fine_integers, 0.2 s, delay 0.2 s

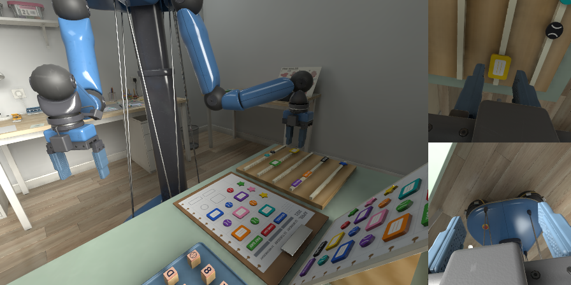R 500 -27 116, 0 0 -100, 0 -100 0, 94. L 204 601 59, 0 0 -100, -71 -71 0, 38. Base. Camera 936 339 362, -93 -6 -37, -5 100 -5
49985,-2742,11645,-31416,0,9,9400,20361,60056,5872,-29018,11997,24,3804,0,0,0

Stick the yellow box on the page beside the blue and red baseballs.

49982,-2714,11652,-31417,0,4,9400,20467,60094,3175,-29030,11993,48,3804,4,-7,-1
